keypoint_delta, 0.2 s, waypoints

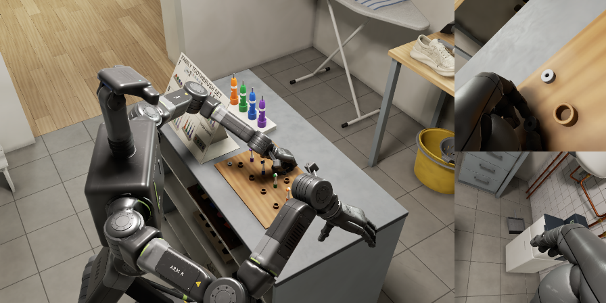R 272 1009 762, 0 100 0, 100 0 4, 96, tips 15 -12 123, 21 106 124, 4 106 125, -13 107 122, -28 104 102. L 188 1395 1368, 0 100 0, -91 0 -41, 9, tips 17 -28 106, 18 -62 107, 6 -44 75, -10 -40 66, -21 -39 59. Base. Camera 1398, -2 68 73, 100 3 0

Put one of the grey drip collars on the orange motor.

R499500500 L498504499503500503494500498t500497501i500503501m500500500r500499500l499500500 B500500500
